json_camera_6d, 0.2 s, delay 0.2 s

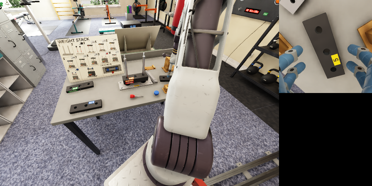R 243 -155 789, -1 70 71, 30 -68 67, 84, tips 19 -50 146, 18 50 147, -18 51 147, -18 -50 146. Base. Head -41 46. Camera 1329, 0 -69 -72
{"arm": {"position": [0.243, -0.155, 0.789], "rotation": [-0.954, -0.218, 0.206, 0.300, -0.679, 0.671], "gripper": 0.084, "thumb": [0.019, -0.050, 0.146], "index": [0.018, 0.050, 0.147], "middle": [-0.018, 0.051, 0.147], "ring": [-0.018, -0.050, 0.146]}, "base": [0.000, 0.000, 0.000], "head": [-0.707, 0.804]}

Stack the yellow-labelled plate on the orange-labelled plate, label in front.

{"arm": {"position": [0.247, -0.142, 0.802], "rotation": [-0.948, -0.226, 0.223, 0.317, -0.676, 0.665], "gripper": 0.085, "thumb": [0.019, -0.050, 0.146], "index": [0.018, 0.050, 0.147], "middle": [-0.018, 0.051, 0.147], "ring": [-0.018, -0.050, 0.146]}, "base": [0.000, 0.000, 0.000], "head": [-0.706, 0.805]}
